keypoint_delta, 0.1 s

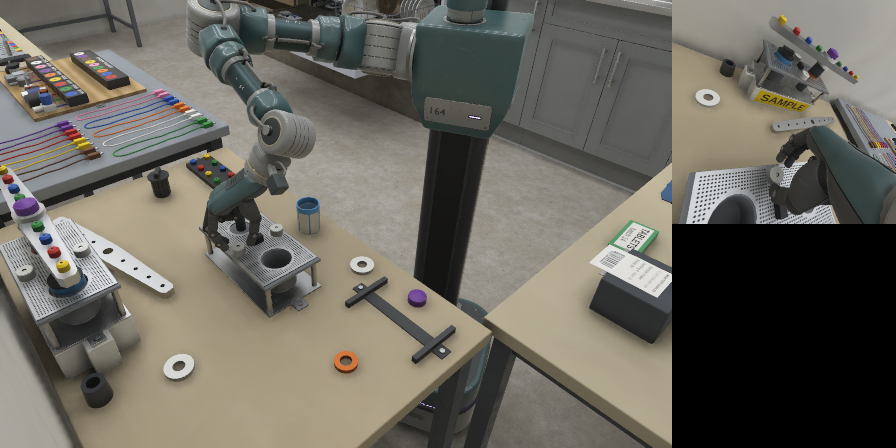R -182 558 691, 1 100 1, -99 1 -10, 30, tips 15 24 125, 23 69 125, 6 70 125, -10 40 66, -21 39 59. Base. Camera 1458, -1 60 80, 100 1 0

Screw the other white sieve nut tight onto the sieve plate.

R501501501495499524504500474t500500500i500500500m500500500r500500500l500500500 B500500500
